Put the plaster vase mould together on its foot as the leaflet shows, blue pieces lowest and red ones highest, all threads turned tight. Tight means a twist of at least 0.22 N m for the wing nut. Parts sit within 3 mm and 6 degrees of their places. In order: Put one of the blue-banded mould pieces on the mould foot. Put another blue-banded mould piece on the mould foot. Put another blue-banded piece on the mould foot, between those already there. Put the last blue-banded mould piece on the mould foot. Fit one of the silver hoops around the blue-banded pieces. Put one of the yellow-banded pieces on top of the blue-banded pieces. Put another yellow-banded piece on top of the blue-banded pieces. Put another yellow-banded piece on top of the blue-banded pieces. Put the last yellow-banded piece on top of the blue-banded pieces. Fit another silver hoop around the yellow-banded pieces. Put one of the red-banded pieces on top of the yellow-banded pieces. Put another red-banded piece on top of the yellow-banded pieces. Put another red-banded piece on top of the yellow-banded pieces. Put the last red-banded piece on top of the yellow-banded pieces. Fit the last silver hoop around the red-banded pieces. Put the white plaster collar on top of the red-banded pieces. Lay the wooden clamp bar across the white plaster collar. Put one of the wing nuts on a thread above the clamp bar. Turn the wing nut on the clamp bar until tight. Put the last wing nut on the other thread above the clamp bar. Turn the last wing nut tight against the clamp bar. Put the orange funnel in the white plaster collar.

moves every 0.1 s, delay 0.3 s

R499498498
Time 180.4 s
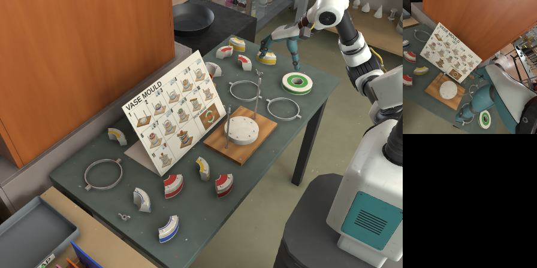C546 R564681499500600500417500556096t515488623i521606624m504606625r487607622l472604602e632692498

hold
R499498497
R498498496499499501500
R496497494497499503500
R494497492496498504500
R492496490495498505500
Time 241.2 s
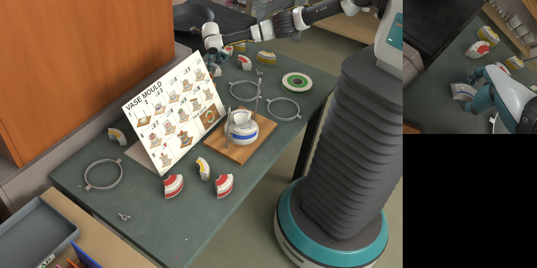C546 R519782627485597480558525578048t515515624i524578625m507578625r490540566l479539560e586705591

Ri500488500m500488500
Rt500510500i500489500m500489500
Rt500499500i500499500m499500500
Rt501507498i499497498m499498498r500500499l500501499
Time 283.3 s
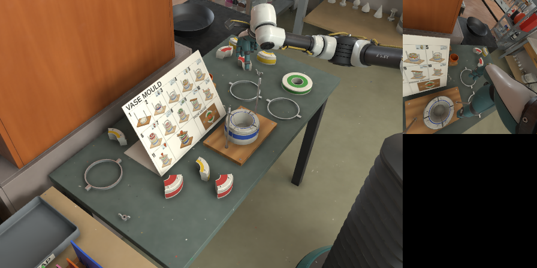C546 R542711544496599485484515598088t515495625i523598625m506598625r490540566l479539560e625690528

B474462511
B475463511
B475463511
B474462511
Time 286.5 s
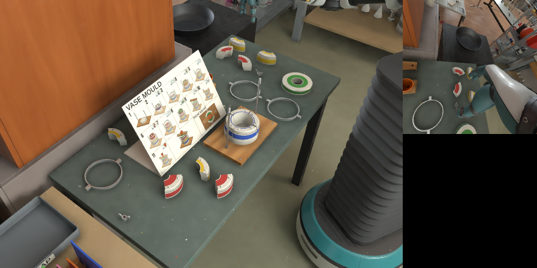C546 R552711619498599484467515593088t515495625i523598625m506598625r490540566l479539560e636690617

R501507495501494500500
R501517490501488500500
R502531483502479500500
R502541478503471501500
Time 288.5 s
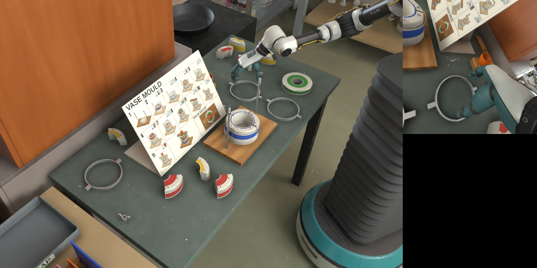C546 R553771590500600500401500486088t515495625i523598625m506598625r490540566l479539560e657716609

R500524500501501500500
R500531499
R500527498
R501522499
R501516499t500494498i500506499m500507500
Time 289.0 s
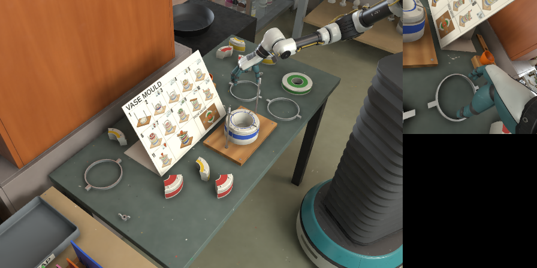C546 R553777591500600500401500487088t515495625i523598625m506598625r490540566l479539560e657720604

R501508499t500492498i500508499m500508500
R501502499
Rm500505500
Rt501496499m501505500
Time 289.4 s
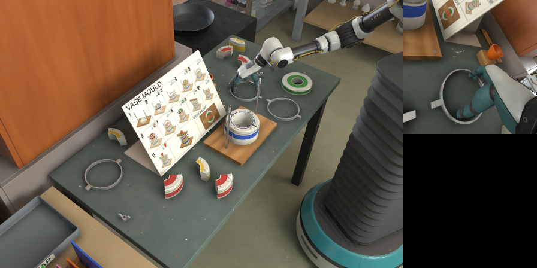C546 R553786590500600500401500487093t515493624i523601625m506601625r490540566l479539560e656722599

Rt501495499m501506500
Ri501502499m501507500
Rt501494498i501503499
Rt501493497m500508499
Ri500502499
Rt500492497m500508498
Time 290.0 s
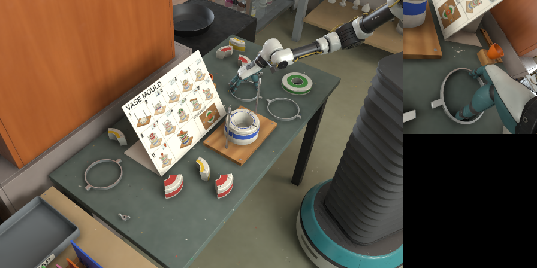C546 R553786591499600501401499487096t515491624i524604625m507603626r490540566l479539560e656722599

Rt501490497m500509498
Rt500490497
Rt501490496m499510498
Ri500502500m499511498
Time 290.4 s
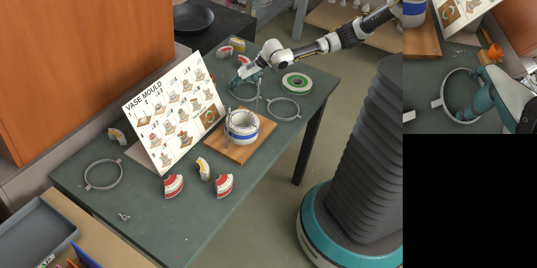C546 R553786590499600500401499487096t515491623i524605624m507604626r490540566l479539560e656722599

Rt502489496
Rt501488495m499512498
Rt501487495
Rt503486494i500502499m499513497
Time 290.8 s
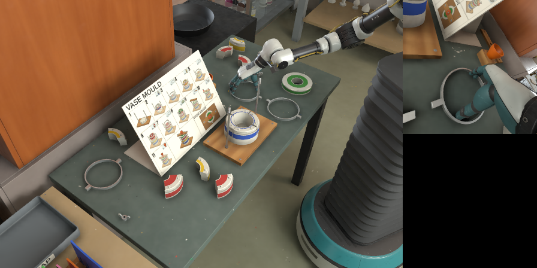C546 R553786590499600500401499487096t516492624i524605624m507604626r490540566l479539560e656722599

Rt502485494
Rt501485494m499514497
Rt500484493
Rt500483493i500501500m499515497
Rt500482492i500499500m499515496
Rt500481492m499516496
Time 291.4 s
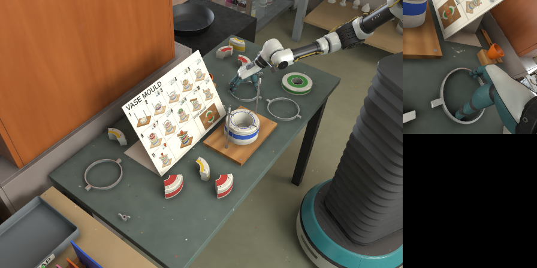C546 R553786590499600500401499487096t516492624i523605624m506604626r490540566l479539560e656722599

Rt501481492i500498500
Rt501480491i500501500m499517495
Ri500502500
Rt501481492m499518495
Rt502482492m499519495
Rt502483493m499520495
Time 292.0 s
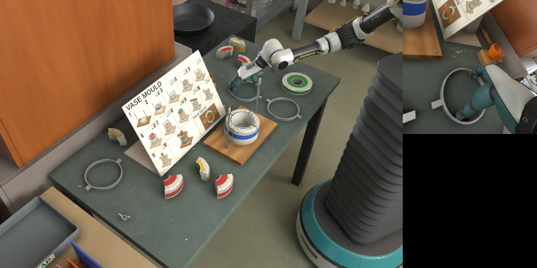C546 R553786590499600500401499487096t515491624i523604624m506603626r490540566l479539560e656722599

Rt502484493i501502499
Rm499520495
Rt502485493m499520494
Rt502485494i500501500m499520494
Rt502486494m499521494
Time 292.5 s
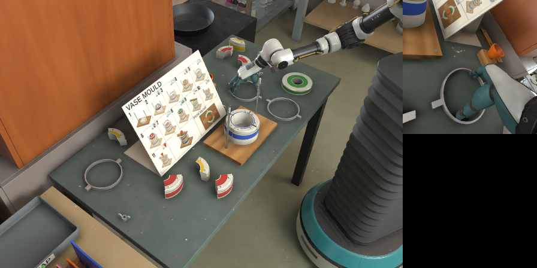C546 R553786590499600500401499487096t515492624i524606624m506604626r490540566l479539560e656722599

Rt502486494
Rt502486494
hold
Rt502486495i500499500
Rt502487495
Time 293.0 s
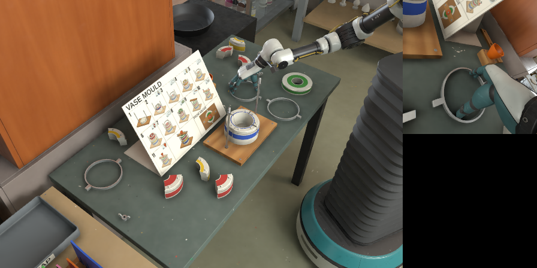C546 R553786590499600500401499487096t516495625i524606624m506606625r490540566l479539560e656722599

hold
Rt502487495
Rt502488495
hold
Rt502488495m499518494
Rt502488495
Rm499516495
hold
Rt502486495
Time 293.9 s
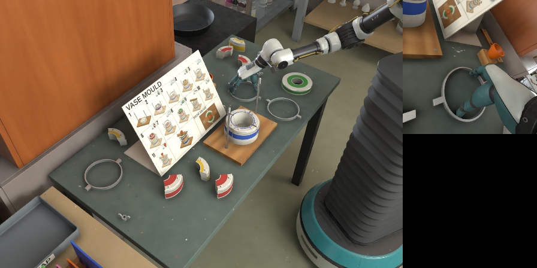C546 R553786590499600500401499487095t516497625i524605624m506609625r490540566l479539560e656722599

Rm499515495
Rm500514495
Rm500514496
hold
Rm499513496
hold
Rm499512497
hold
Rm500512497
Rm500511497
R501492499
R500482499
R497469496500501499500m500511497
R495461491500502498500
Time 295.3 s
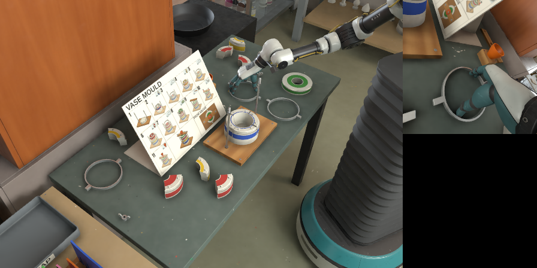C546 R553786590499600500401499487095t516497625i524605624m506608625r490540566l479539560e656722600

R492456485500503497500m499510497
R488455480500503497500
R486457477500504496500
R486459474499505496500m500511498
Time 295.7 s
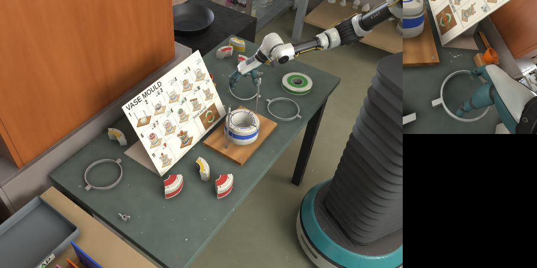C546 R552775588502600500401502489096t517496625i524605624m507607625r490540566l479539560e654719603

R485460472499505496500
R485461472500504496500
R485462470500504497500m500510497
R485464468500503497500
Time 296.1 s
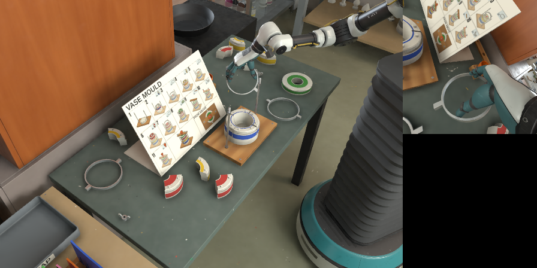C546 R547759579507600499400507495096t517495624i524605624m506607625r490540566l479539560e645719595

R484467465500502498500
R484470463
R486478460501500500500m499511497
R486484457502498501500
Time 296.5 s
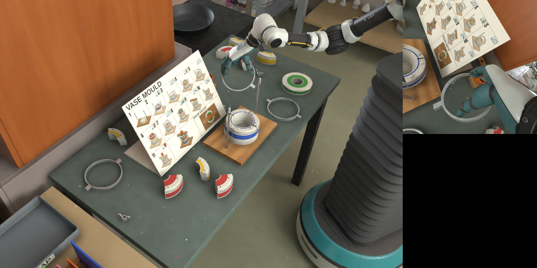C546 R540745567511599499401511500096t517494624i524605624m507606625r490540566l479539560e633718579

R488494454502496503500
R491503454502494506500
R496512458502494507500
R500514463502495507500
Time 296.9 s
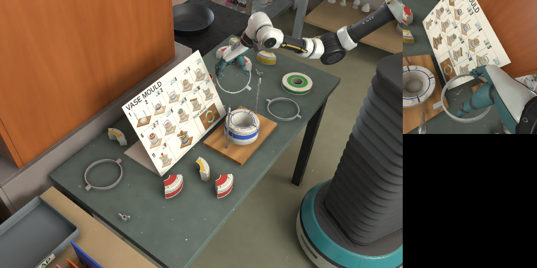C546 R535738553512599500401512500096t517494624i524605624m506606625r490540566l479539560e627716565

R509515471501498504500
R518513477499502502500
R524515478498501501500
R526518475498498501500m500512497
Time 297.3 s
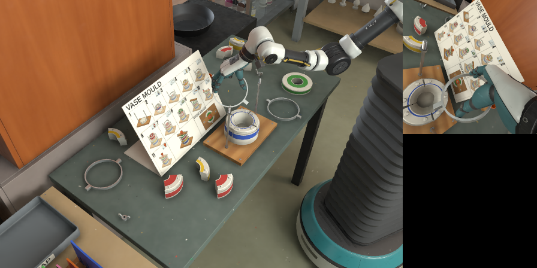C546 R532742535503600503400503492096t517494624i524605624m506606625r490540566l479539560e630719549

R522522477498495501500
R516523482499495501500
R509516490499497501500
hold
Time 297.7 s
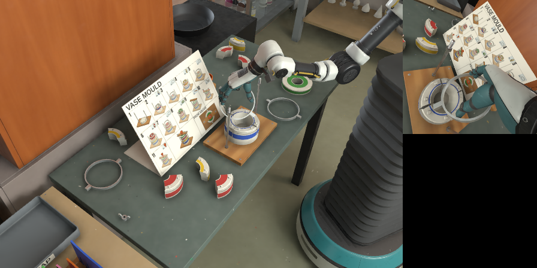C546 R541750526501600501400501491096t517494624i524605624m506606625r490540566l479539560e640725544

hold
hold
hold
hold
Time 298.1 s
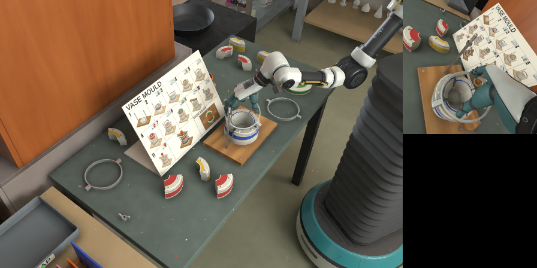C546 R543756522500600500401500487096t517494624i524605624m506606625r490540566l479539560e643727543

hold
hold
R501497500
hold
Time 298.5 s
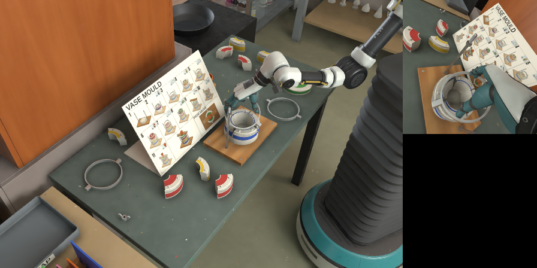C546 R543756522500600500401500487096t517494624i524605624m506606625r490540566l479539560e643727544

hold
hold
Rm500512496
hold
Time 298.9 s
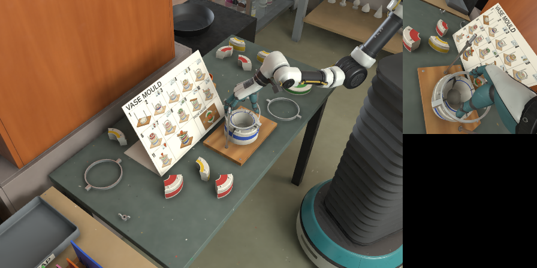C546 R543755522500600500401500487096t517494624i524605624m506606625r490540566l479539560e643726544

hold
Rm500512497
hold
hold
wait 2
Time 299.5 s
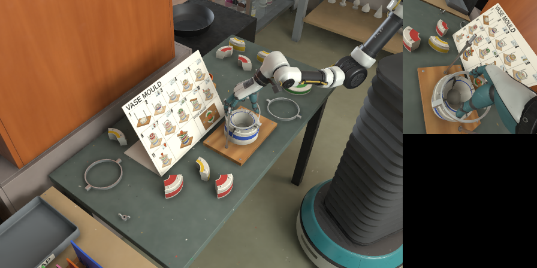C546 R543755522500600500401500487096t517494624i524605624m506606625r490540566l479539560e642726544

hold
hold
hold
hold
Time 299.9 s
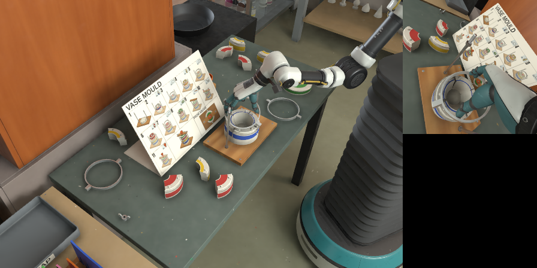C546 R543755522500600500401500487096t517494624i524605624m507606625r490540566l479539560e643726544

Rm499512498
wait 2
R504503498501495501500
R505509497501491501500
R505514498500493500500
R503513500
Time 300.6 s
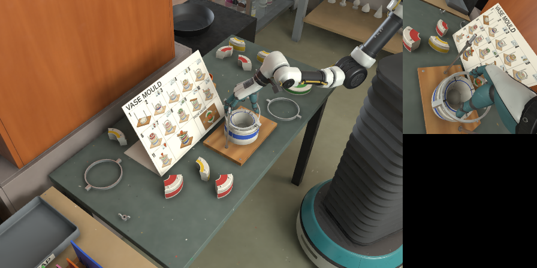C546 R543756522500600500401500487096t517495624i524605624m506606626r490540566l479539560e643727544

R502511500500499500500
R501507499m499512496
R501503499
Rm500512496
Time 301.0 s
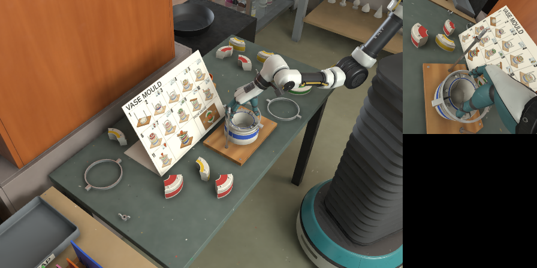C546 R545761522500600500402500479096t517494624i524605624m506606626r490540566l479539560e644728545

hold
hold
hold
hold
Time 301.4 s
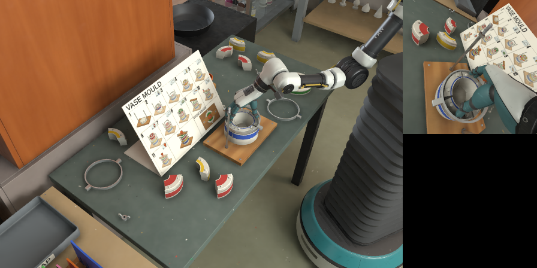C546 R544763522500600500402500479096t517494624i524605624m506606625r490540566l479539560e645728545

hold
hold
hold
hold
Rm499512497
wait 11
R501497500499502500500
R501497501498503501500m500511497
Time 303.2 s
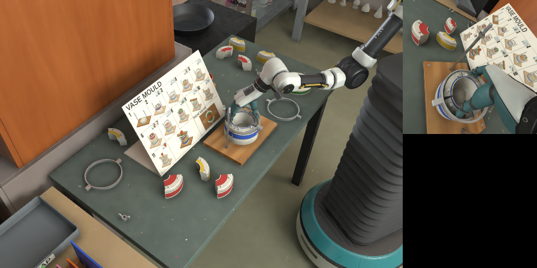C546 R544763522500600500402500479096t517494624i524605624m506606625r490540566l479539560e645728545

R501498501497504501500
R501499501497504501500
Rt501489496
R501498500
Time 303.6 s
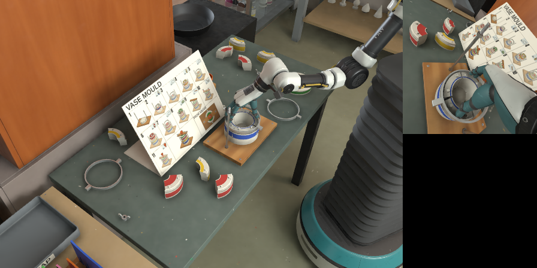C546 R544763522499600499402499481096t517494624i524605624m506606625r490540566l479539560e645728545

R501498500500500500500
hold
hold
hold
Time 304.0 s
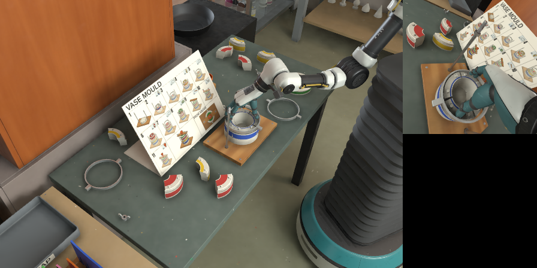C546 R544764522499600496401498484096t517494624i524605624m507606625r490540566l479539560e645729546

hold
R501497499
hold
hold
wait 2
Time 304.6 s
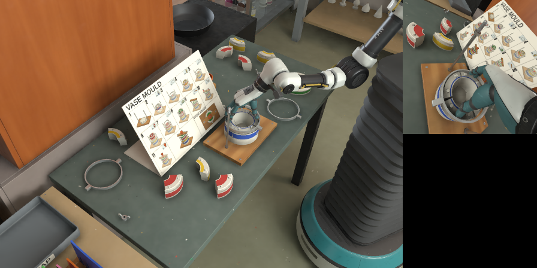C546 R544764522499600496401499484096t517494624i524605624m507606625r490540566l479539560e645729546

hold
hold
Rm499511497
hold
Rm499511498
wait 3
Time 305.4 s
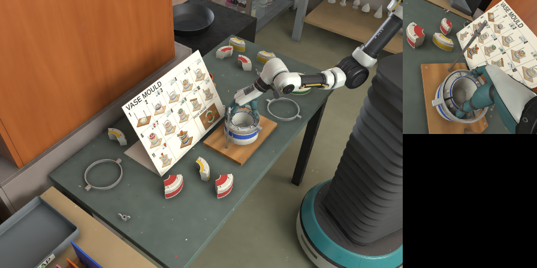C546 R544764522499600496401499484096t517494624i524605624m506606625r490540566l479539560e645728546

Rt499499499i500494501m500498499
Rt498499500m500496499
Rt498500500m500496499
Rm500495500
Rt500502501i500498501m500498501r500500499l500500499
Rt500500499i500500501m500497501r499500500l500499500
